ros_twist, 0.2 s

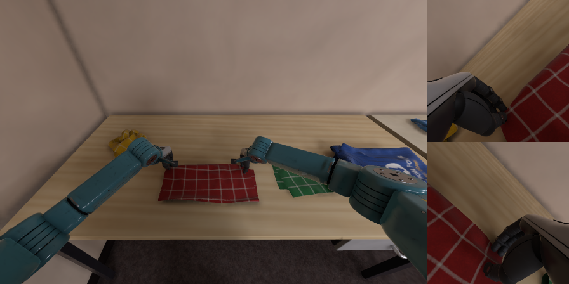R 639 -137 795, -3 0 -100, 100 0 -3, 23, tips 16 29 123, 21 66 124, 4 69 124. L 618 186 826, 4 0 -100, -100 0 -4, 0, tips 15 -45 121, 22 -57 125, 4 -55 123. Base. Head 0 40. Camera 165 0 1342, 77 0 -64, 0 -100 0

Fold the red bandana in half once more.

right_twist: {linear: {x: -0.007, y: -0.001, z: 0.001}, angular: {x: 0.00, y: 0.00, z: 0.00}}
right_gripper: {position: 0.000}
right_thumb: {thumb_x: 0.008, thumb_y: 0.053, thumb_z: -0.024}
right_index: {index_x: -0.001, index_y: -0.041, index_z: -0.014}
right_middle: {middle_x: 0.000, middle_y: -0.027, middle_z: -0.009}
left_twist: {linear: {x: 0.000, y: 0.000, z: 0.000}, angular: {x: 0.00, y: 0.00, z: 0.00}}
left_gripper: {position: 0.000}
left_thumb: {thumb_x: 0.000, thumb_y: 0.000, thumb_z: 0.000}
left_index: {index_x: 0.000, index_y: 0.000, index_z: 0.000}
left_middle: {middle_x: 0.000, middle_y: 0.000, middle_z: 0.000}
cmd_vel: {linear: {x: 0.000, y: 0.000}, angular: {z: 0.00}}
head: {pan: 0.00, tilt: 0.00}
